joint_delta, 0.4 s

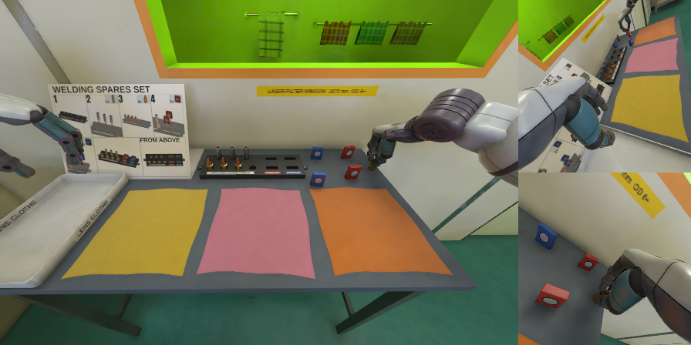R joints 112 73 -71 115 52 -70 48, 768 -408 46, 9 -12 -99, 99 -7 10, 7, tips 21 42 153, 30 69 154, 6 71 155. L joints 116 94 -59 117 115 -73 -24, 567 447 182, 0 0 -100, -66 75 0, 50, tips 21 -23 153, 30 -93 155, 5 -93 154. Torso joints 244. Base. Head 0 40. Camera 274 0 400, 77 0 -64, 0 -100 0

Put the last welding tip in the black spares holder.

R504500504500505495497493t501508498i500495499m501496499 L500500500500500500500501t500500500 B500500500
